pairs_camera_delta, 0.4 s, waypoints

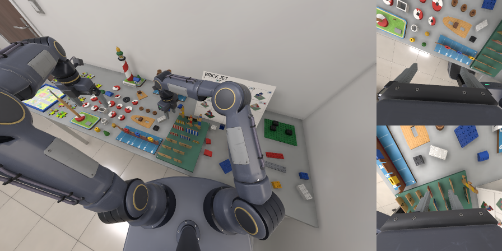R -103 -68 731, 1 57 82, 59 -67 46, 46. L -427 -96 561, 0 57 82, 100 5 -3, 110. Base. Camera 716, 0 -56 -83

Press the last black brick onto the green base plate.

R: position x=-115 y=+58 z=+79 rotation rx=+0.4 ry=-7.1 rz=-9.7 | L: position x=+0 y=+0 z=+0 rotation rx=+0.1 ry=+0.0 rz=+0.0 | base forward=+0 left=+0 turn_left=+0.0
